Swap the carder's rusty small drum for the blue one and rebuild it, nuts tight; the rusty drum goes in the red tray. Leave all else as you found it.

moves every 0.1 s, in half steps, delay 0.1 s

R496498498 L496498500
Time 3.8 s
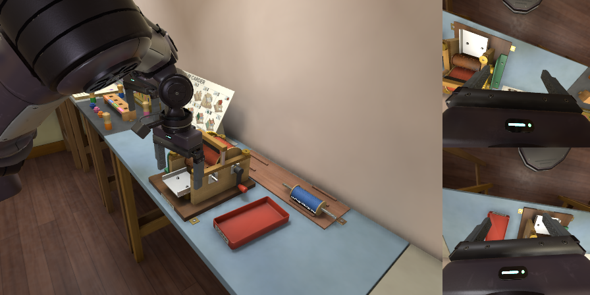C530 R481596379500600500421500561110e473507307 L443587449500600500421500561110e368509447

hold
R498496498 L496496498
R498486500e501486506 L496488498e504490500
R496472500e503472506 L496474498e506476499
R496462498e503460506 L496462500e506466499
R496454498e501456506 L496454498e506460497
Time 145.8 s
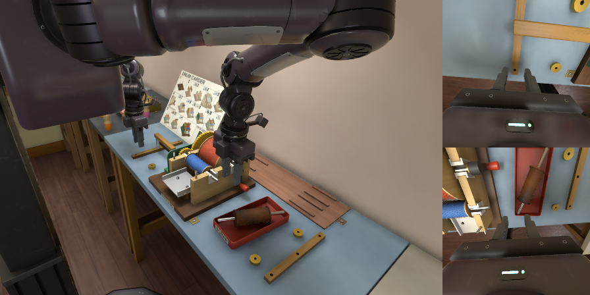C530 R515609393500600500562500422034e539504332 L425633483500600500562500421034e369516500

R561498404 L500498498
R559498406
R559502406
R560506408
R551524421
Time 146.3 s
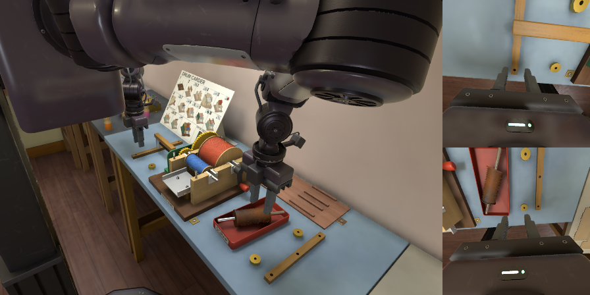C530 R532609367500600500562501422034e527507301 L425633482500600500562500421034e369517500

R537550439
R526572461
R512588482
R502578496e520522530
R498554498e512522517
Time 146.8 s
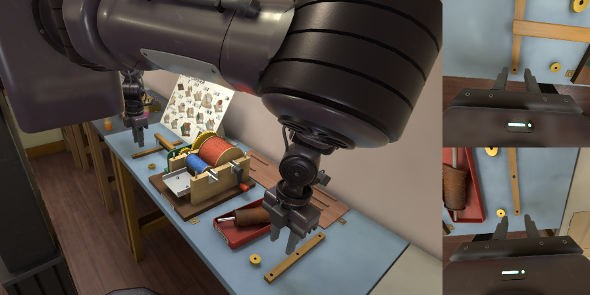C530 R541625353499600500562500422034e524511296 L425633482499600500562500421034e369517500

R496528498e507512511
R498508500e505504507
Re502502504
hold
hold
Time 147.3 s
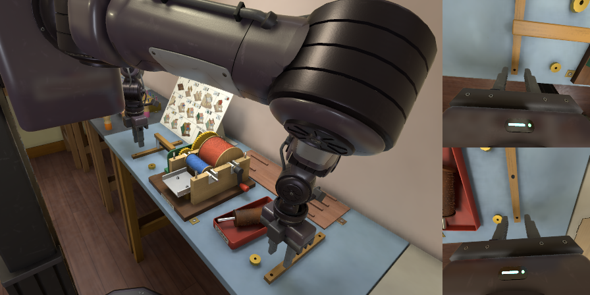C530 R541633352500600500562500422034e525514298 L425633482499600500562500421034e369517500

hold
R498508500 L498508500
R498520498 L496520502
R500536498 L496536502
R500548500500498500500 L498548502
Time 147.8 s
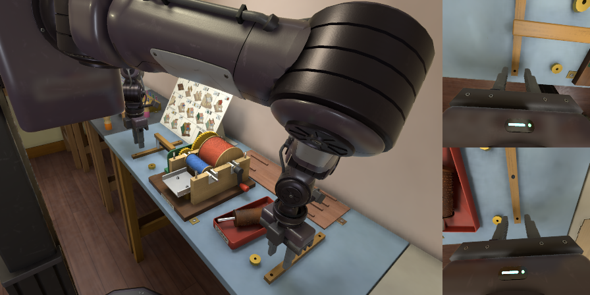C530 R541635352500600500562500421034e526515299 L425635483499600500562500421034e370517500

R498544500 L498544502
R498532500 L498532500
R498522498 L498522498
R498514496 L498516496
R498506498
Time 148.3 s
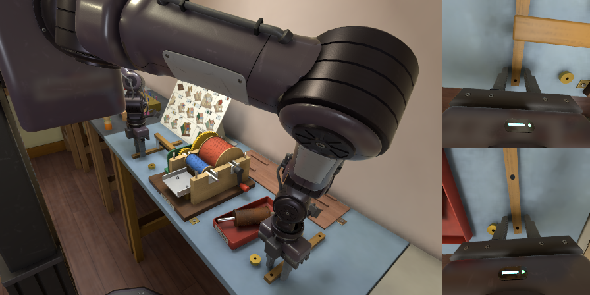C530 R541646353500600500563500422034e529519305 L425646483499600500562500421034e375522501

L498502500
hold
hold
R498498500500500500474 L498498498500500500474
hold
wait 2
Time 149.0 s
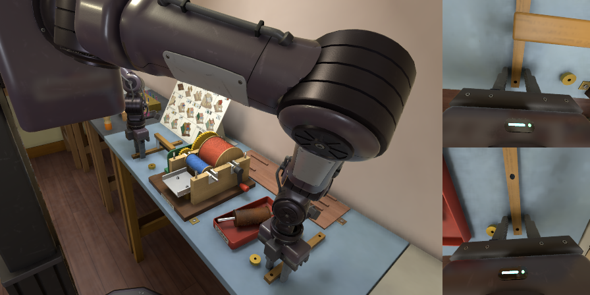C530 R541647353500600500563500422034e529520305 L425647483499600500562500421034e376522501

R500500498
hold
hold
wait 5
L498500502
hold
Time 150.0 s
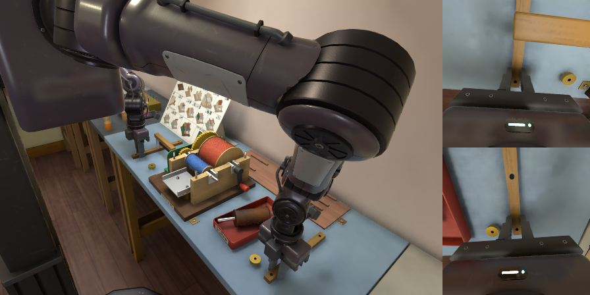C530 R541647353499600500563500422017e529520305 L425647483499600500562500421017e376522501

hold
hold
R498490500
R498474500
R498450500
R498428500
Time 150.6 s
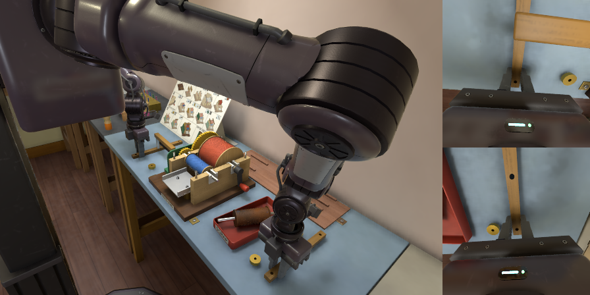C530 R541644352499600500563500422017e529519304 L425647484499600500562500421017e376522501

R498410500
R498400500
R495398505
R489404509
R479428523
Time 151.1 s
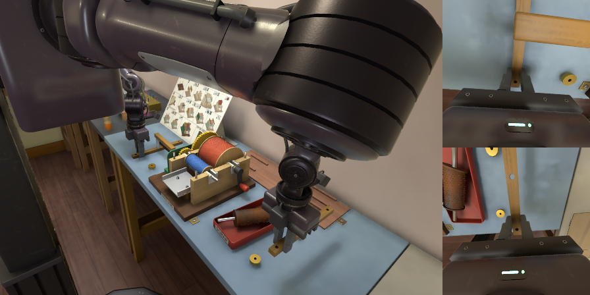C530 R541620353500600500563500422017e521512292 L425647484499600500562500421017e376522501

R467456540
R451480560e537494544
R438494574500502500500e548494563
R433498581
R429498581
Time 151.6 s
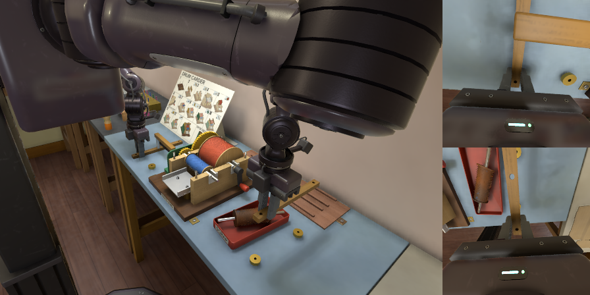C530 R531609366500600500562500422017e526510299 L425647483499600500562500421017e376522501

R429498581
R431498581
R431500581
R433500581e524506616
R433498581e512504621
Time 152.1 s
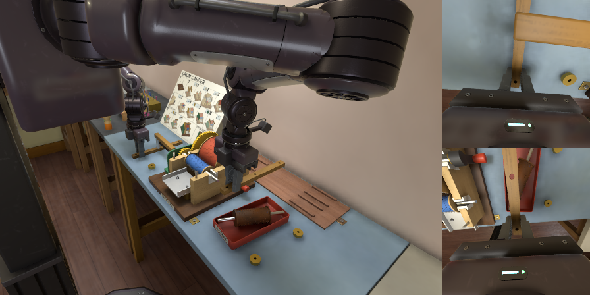C530 R512609389500600500562500422017e538513326 L425647484499600500562500421017e376522501

R433498581e503490627
R436500574e490492620
R443500565
R459506543
R479510523
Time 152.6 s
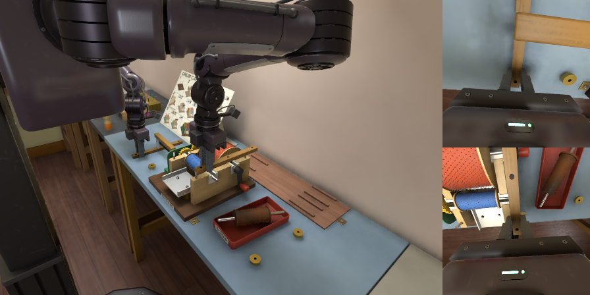C530 R495609410500600499562500421017e538512358 L425647484499600500562500421017e376522501

R493508507
hold
hold
hold
hold
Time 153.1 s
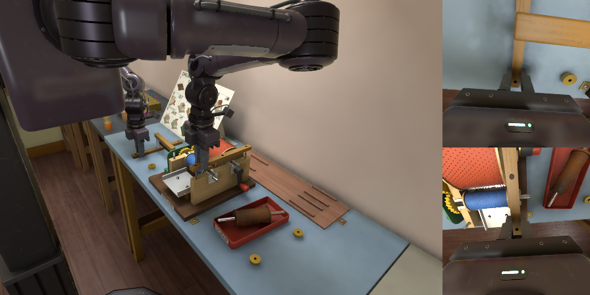C530 R492611413500600500562500421017e536514362 L425647484499600500562500421017e376522501

hold
hold
hold
R502500496
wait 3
R500504498
R500512498
R500518498
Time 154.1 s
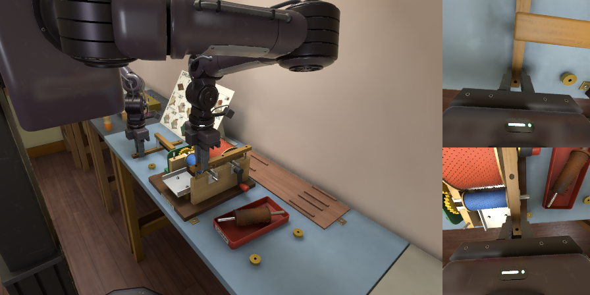C530 R492612413500600500562500421017e536514362 L425647484499600500562500421017e376522501

R500520498
R500518498
R500514496
R498508496
hold
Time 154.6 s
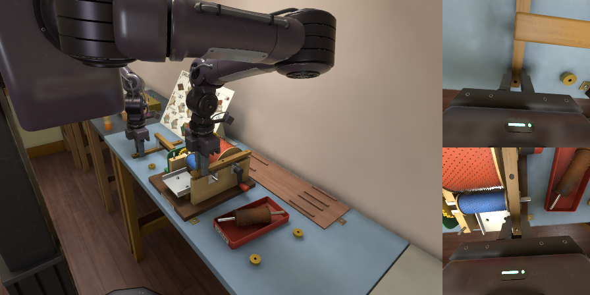C530 R492617413500600500562500421017e536517362 L425647484499600500562500421017e376522501

hold
hold
R500494496
R498488496
R498490500
R498496500
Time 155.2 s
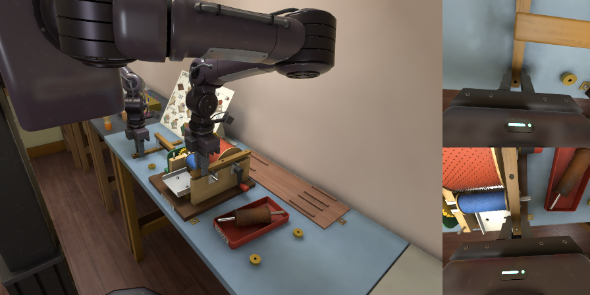C530 R492616413500600500562500421017e536517362 L425647484499600500562500421017e376522501

R498498500
hold
hold
R502498496
R503498492
R503500492
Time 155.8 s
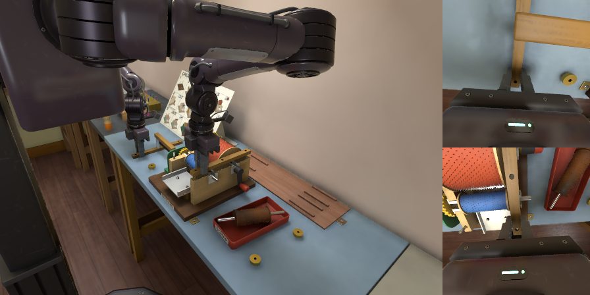C530 R492615413500600500562500421017e536517362 L425647484499600500562500421017e376522501

hold
hold
R502500498
R502500502
hold
hold
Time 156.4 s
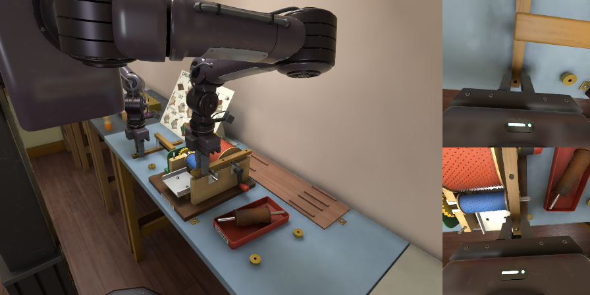C530 R492615413500600500562500422017e536517362 L425647484499600500562500421017e376522501

R496498498
R493498495
hold
R497500494
hold
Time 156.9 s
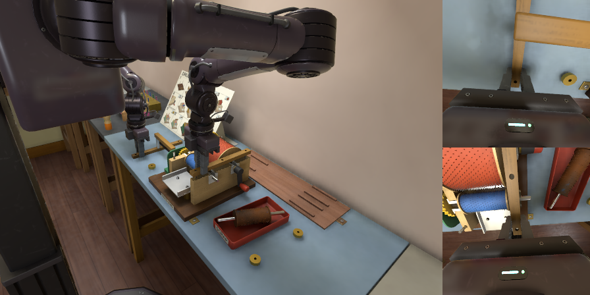C530 R492615413500600500562500421017e536517362 L425647484499600500562500421017e376522501

hold
R497500494500498500500
R497500494500496500500
R500500496
R502498498500500500500
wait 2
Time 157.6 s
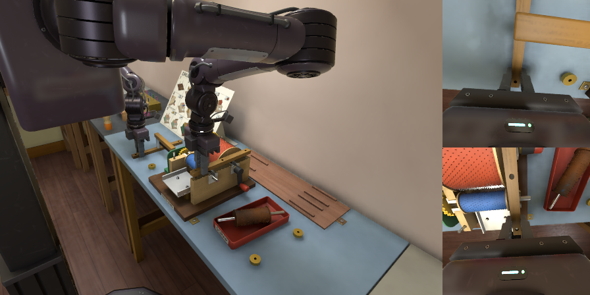C530 R492615413500600500562500422017e536517362 L425647484499600500562500421017e376522501

R500500498
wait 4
R500500498
R500504498
R500510498
R500506498500500500500
R500502496
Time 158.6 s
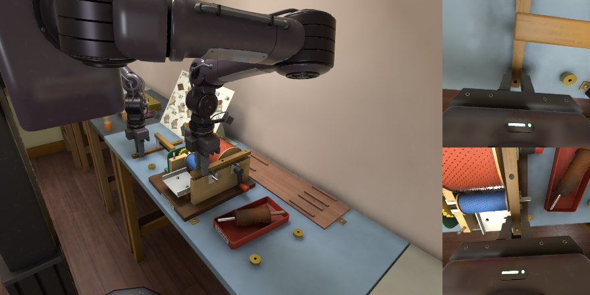C530 R492617413500600500562500422017e536518362 L425647484499600500562500421017e376522501

hold
hold
R498504498
R498508498
R500510496
R500510496
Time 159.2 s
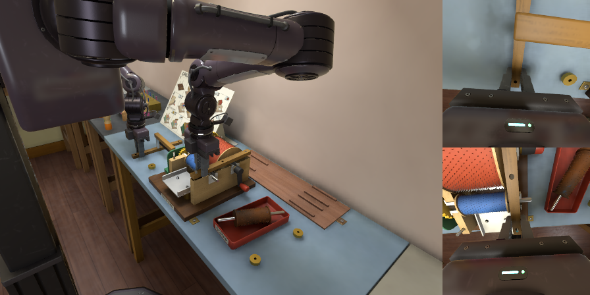C530 R492618414501600501562500422017e536518363 L425647484499600500562500421017e376522501

hold
hold
R498504498498500502515
hold
hold
hold
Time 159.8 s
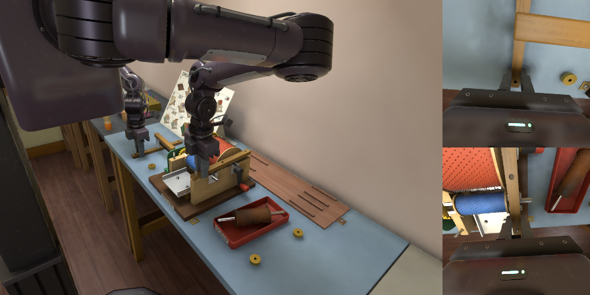C530 R492619413501600501562500422019e536519363 L425647484499600500562500421017e376522501

hold
hold
R500496496 L500498498
R500484496 L500488498
R500470496500500500510 L500476498
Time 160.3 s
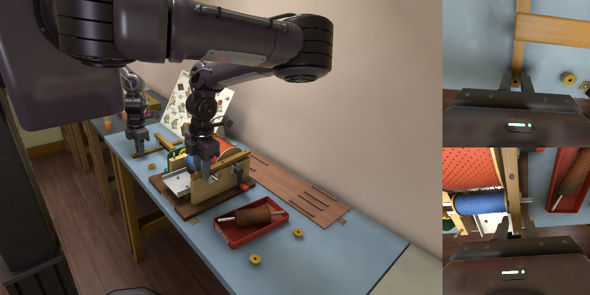C530 R492619413500600500562500422032e536519363 L424647484499600500562500421017e376522501

R503458492500498500500 L500466498
R510456483500494500500e510468479 L502456498
R527466458500482500500e513466454 L500436496
R544482432500468500500e517474419 L502414496
R554492415500456500500e514478398 L502400496
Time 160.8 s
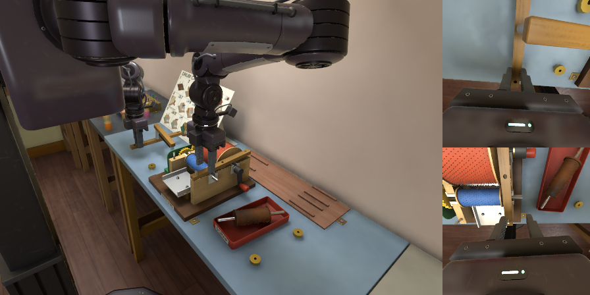C530 R496609408500600500570500429042e538512357 L424634484499600500562500421017e370518500

R560496408500446500500e503480389 L501394494
R562500408500436500500e494482384 L507394489500500500500
R560500410500430500500 L518400482
R562500410500426500500 L536420465
R562502410500422500500 L554446447
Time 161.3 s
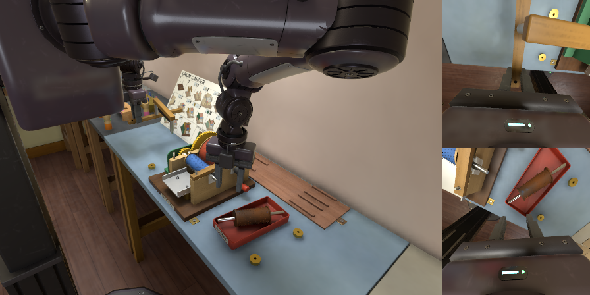C530 R513608383500600500598500478042e538507325 L428606481500600500562500422017e360511496

R560506412500422500500 L569472433
R557516417500424500500 L578490426e629494535
R545540434500428498500e465522442 L579498422e644484523
R531566452500432498500e483528478 L578498424e646478509
R513582474498442500500 L578498424e642474491
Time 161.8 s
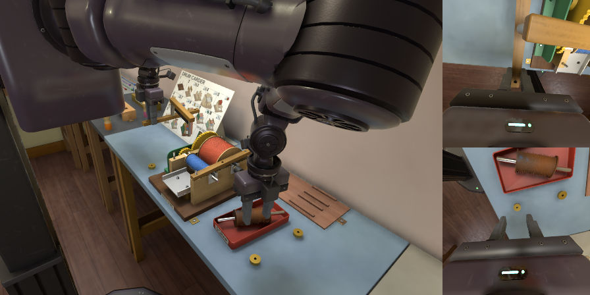C530 R528615362500600501588500547042e525509298 L448600462499600500562501421017e390508504

R503584490500452500500 L576500425e636480476
R500564498500464498500 L574500427e621490467
R498538500500478498500 L570502431e602504464
R496514502 L552516445e577518467
R494502499500498500500 L530530464e549522476
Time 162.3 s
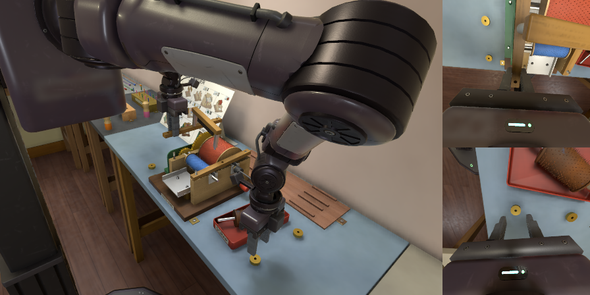C530 R529633360500600499567500574042e528514302 L469601442499600500562501421017e426504498

L514534484
L502532498
L496518502
R498498502
hold
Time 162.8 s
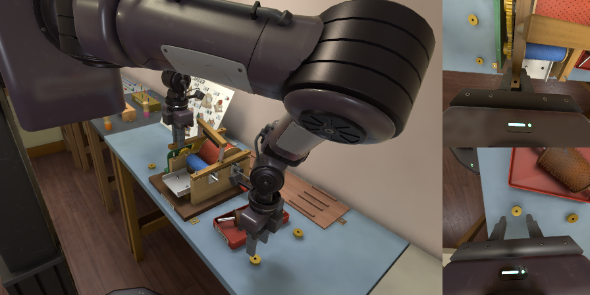C530 R529633360500600499567500574042e529514303 L472609439499600500562500421017e433510494

hold
hold
L496498500500500498500
R494498503
hold
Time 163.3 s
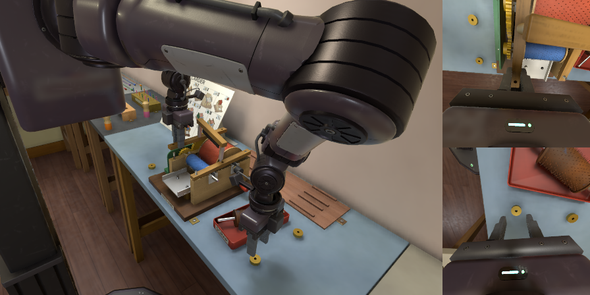C530 R529633360500600500567500574042e529514303 L472609439500600500562500421017e433510494

R494498503
R496498500
hold
hold
L500502502
L505504505
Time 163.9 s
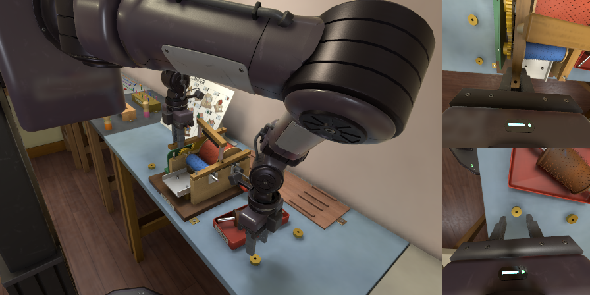C530 R529633360500600500567500574042e529514303 L472609439500600500562500421017e433510494

L505506505
L505506505
L502510504
L498512500
L496508500
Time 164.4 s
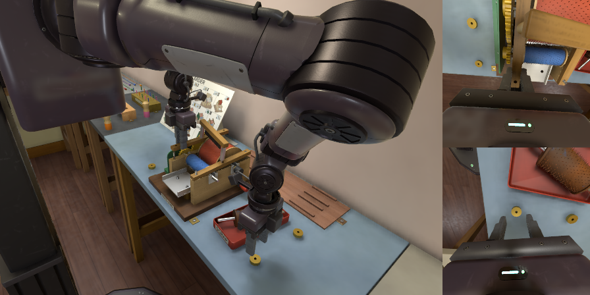C530 R529633360500600500567500574042e529514303 L474611440500600500562500421017e433511494

L496502500
L494500499
L494498497
L492498497
L491498495
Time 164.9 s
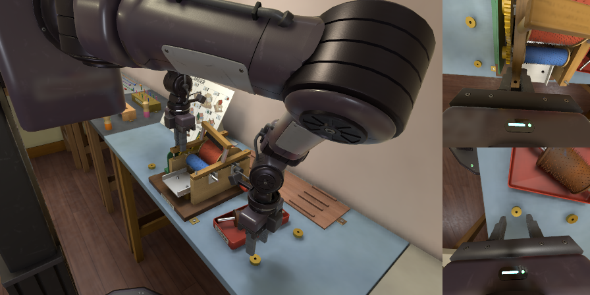C530 R529633360500600500567500574042e529514303 L473612440500600500562500421017e433512494

L491500495
L494498497
L494498499
hold
L498506500
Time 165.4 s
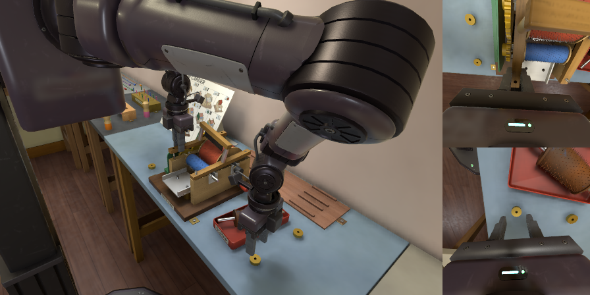C530 R529633360500600500567500574042e529514303 L472612439500600500562500421017e433512494

L498510500
L498514500
L496516500
L496514500
L498510500
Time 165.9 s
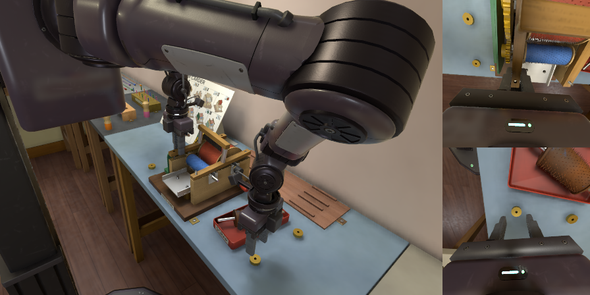C530 R529633360500600500567500574042e529514303 L472615439500600500562500421017e434514493

L498506500
hold
hold
hold
hold
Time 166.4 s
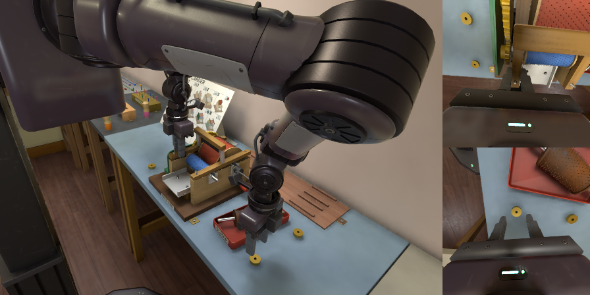C530 R529633360500600500567500574042e529514303 L472617439500600500562500421017e434515493

hold
L496498500
hold
hold
hold
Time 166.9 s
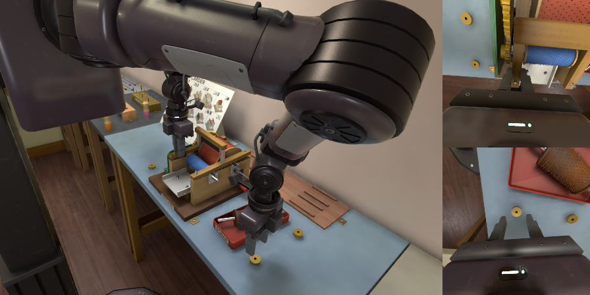C530 R529633360500600500567500574042e529514303 L472617439500600500562500421017e434515493

hold
hold
hold
L496502500
L496506500
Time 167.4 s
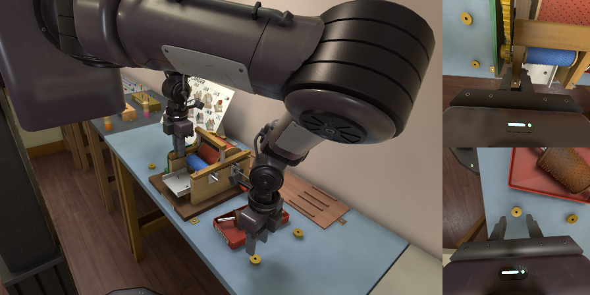C530 R529633360500600500567500574042e529514303 L472617439500600500562500421017e434515493

L496510500
L498508500
L498504500
hold
R498498500
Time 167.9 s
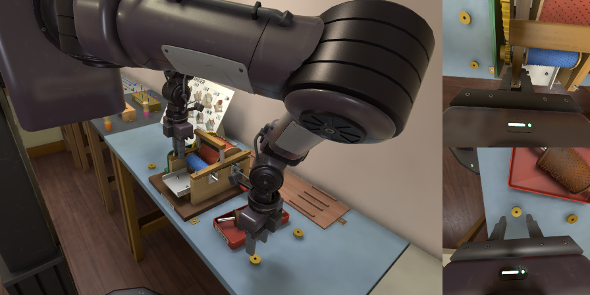C530 R529633360500600500567500574042e529514303 L471619439500600500562500421017e434516493

hold
L498500500500500500515
hold
hold
hold
hold
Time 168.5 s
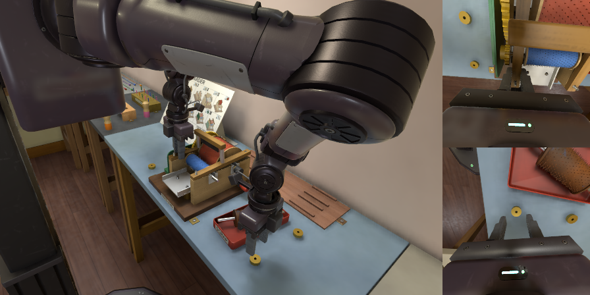C530 R529633360500600500567500574042e529514303 L472619439499600500562500421017e434516493

hold
L496496500
L496484500
L498470502500498500510
L497458508500496500500
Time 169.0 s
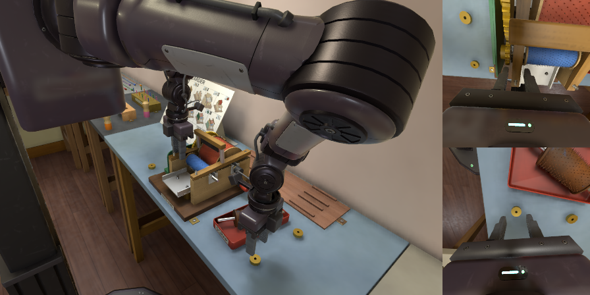C530 R529633360500600500567500574042e529514303 L471618439499600500562500421032e434515493

L494456519500490500500e483468512
L492466549500472498500
R496496500500500500540 L490482582500454500500
R496484502500500500540 L488494602500438500500
R498468502500500500540 L489498608500424500500
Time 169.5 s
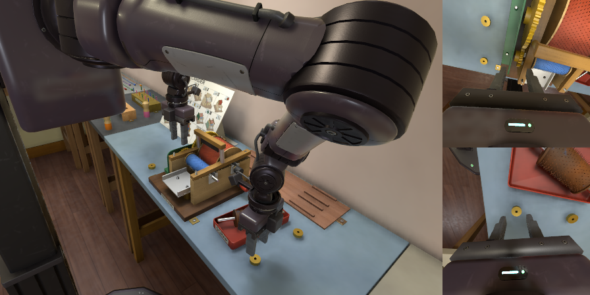C530 R529633360500600500567500574042e529514303 L471609450500600500577500436042e424509498

R498440498500502500540 L489504608500416500500
R498416498500504498540 L488512600500412500500e447508512
R496402500500504498540 L489536580500412500500e468518506
R495398507500504500500 L493564557502416500500
R488400522500504502500 L496582533502424500500
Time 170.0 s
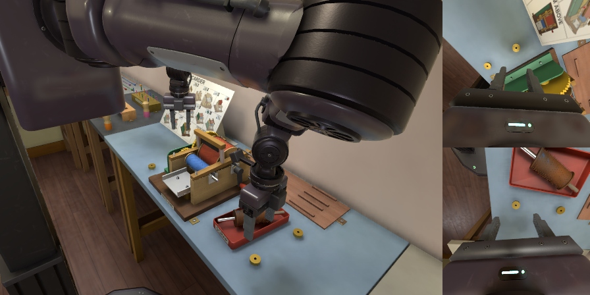C530 R529614361501600500568499573078e524510295 L468613477500600499599500511042e407511503

R483408542498504500500 L498588514500434500500
R474428566498506500500 L498568504500454500500
R466450585500506500500e555466588 L498542500502470498500
R461472595500506500500e557460610 L498518498
R458488600500506500500e550460631 L496504498500496500500
